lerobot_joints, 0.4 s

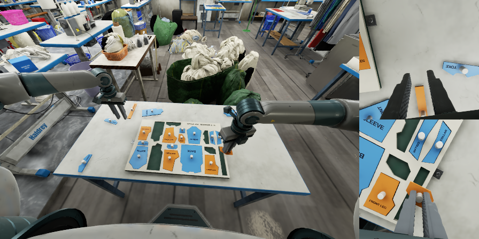R joints 83 48 -98 133 -102 84 68, 436 -203 77, 0 0 -100, 32 -95 0, 12. L joints 94 55 -109 95 91 -73 -140, 615 386 71, 0 -1 -100, 0 100 -1, 32. Torso joints 705. Base. Head 4 49. Camera 134 6 627, 66 4 -75, 7 -100 0
{"right_j1.pos": 83.2, "right_j2.pos": 47.7, "right_j3.pos": -97.6, "right_j4.pos": 133.4, "right_j5.pos": -102.2, "right_j6.pos": 84.1, "right_j7.pos": 67.9, "right_grip.pos": 10, "left_j1.pos": 93.7, "left_j2.pos": 54.6, "left_j3.pos": -109.3, "left_j4.pos": 95.3, "left_j5.pos": 90.7, "left_j6.pos": -73.3, "left_j7.pos": -139.5, "left_grip.pos": 25, "t1.pos": 704.6, "forward.pos": 0.0, "left.pos": 0.0, "turn_left.pos": 0.0, "pan.pos": 3.8, "tilt.pos": 48.7}

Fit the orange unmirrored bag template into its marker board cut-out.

{"right_j1.pos": 81.7, "right_j2.pos": 37.9, "right_j3.pos": -97.3, "right_j4.pos": 127.6, "right_j5.pos": -103.1, "right_j6.pos": 84.2, "right_j7.pos": 72.1, "right_grip.pos": 0, "left_j1.pos": 93.6, "left_j2.pos": 58.7, "left_j3.pos": -110.2, "left_j4.pos": 85.3, "left_j5.pos": 93.5, "left_j6.pos": -72.9, "left_j7.pos": -146.0, "left_grip.pos": 25, "t1.pos": 703.1, "forward.pos": 0.1, "left.pos": -0.1, "turn_left.pos": 0.0, "pan.pos": 3.7, "tilt.pos": 48.7}
